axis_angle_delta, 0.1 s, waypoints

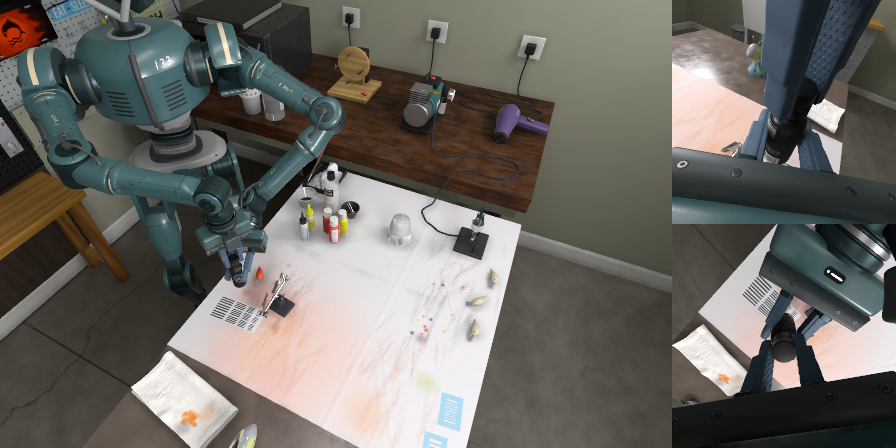R 502 108 972, -1 -1 -100, -29 96 -1, 24. L 512 104 918, 85 -41 -33, -44 -90 -1, 30. Camera 1151 163 1723, -65 21 -73, 32 95 -2

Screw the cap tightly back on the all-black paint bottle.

right position: 0.0 0.0 -0.2; rotation: 0.01 -0.03 -1.00 27.0; gripper: 1.8
left position: 0.1 0.1 0.1; rotation: -0.11 0.06 0.99 4.0; gripper: 2.0
